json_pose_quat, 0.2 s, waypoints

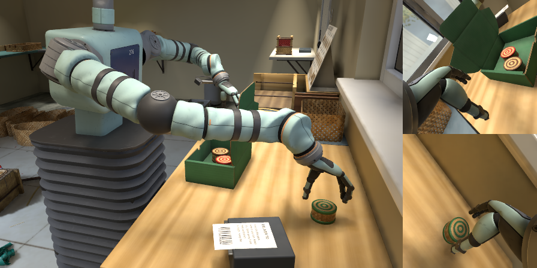R 709 -206 862, 0 0 -100, 99 17 0, 76, tips 13 -5 104, 18 84 106, 3 83 105. L 410 198 935, 14 -10 -98, -81 56 -17, 76, tips 13 5 104, 18 -84 105, 3 -83 105. Base. Camera 611 -929 1279, -26 90 -35, 96 27 -2
{"right": {"position": [0.709, -0.206, 0.862], "rotation": [0.003, -0.644, -0.765, 0.000], "gripper": 0.076, "thumb": [0.013, -0.005, 0.104], "index": [0.018, 0.084, 0.106], "middle": [0.003, 0.083, 0.105]}, "left": {"position": [0.410, 0.198, 0.935], "rotation": [0.042, -0.461, 0.883, -0.076], "gripper": 0.076, "thumb": [0.013, 0.005, 0.104], "index": [0.018, -0.084, 0.105], "middle": [0.003, -0.083, 0.105]}, "base": [0.000, 0.000, 0.000]}

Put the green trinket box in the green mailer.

{"right": {"position": [0.709, -0.207, 0.840], "rotation": [0.000, -0.641, -0.767, -0.001], "gripper": 0.075}, "left": {"rotation": [0.043, -0.461, 0.883, -0.076], "thumb": [0.013, 0.006, 0.104]}}
